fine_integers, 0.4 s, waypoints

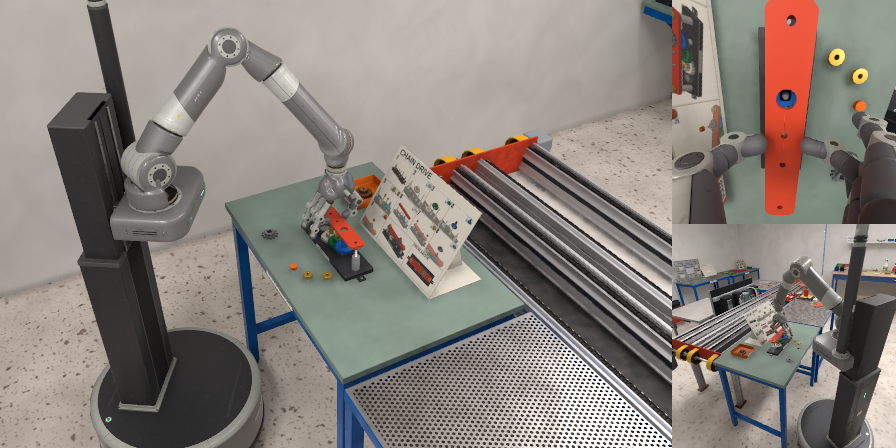R 561 154 118, 0 0 -100, -85 -53 0, 39, tips 0 -32 159, 30 95 176, 0 30 160, -30 95 177. Base. Camera 704 -1501 1352, -7 80 -60, 100 9 0
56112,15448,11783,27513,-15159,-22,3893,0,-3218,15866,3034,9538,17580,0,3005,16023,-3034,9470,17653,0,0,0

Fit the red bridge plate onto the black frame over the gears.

56213,15399,11540,27553,-15163,-22,2408,0,-2186,15423,3034,9520,17587,0,1499,15412,-3034,9433,17669,2,4,-1
